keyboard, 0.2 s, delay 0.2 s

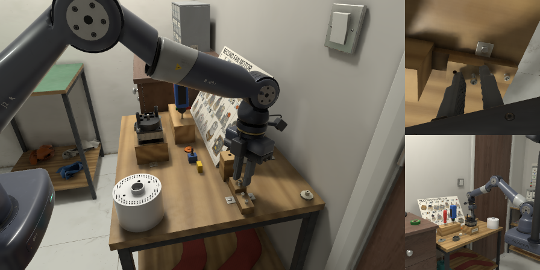R 94 413 504, -10 99 -8, 66 0 -75, 21. Base. Camera 468, -1 50 87, 100 1 0

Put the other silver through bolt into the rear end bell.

> d1 x21
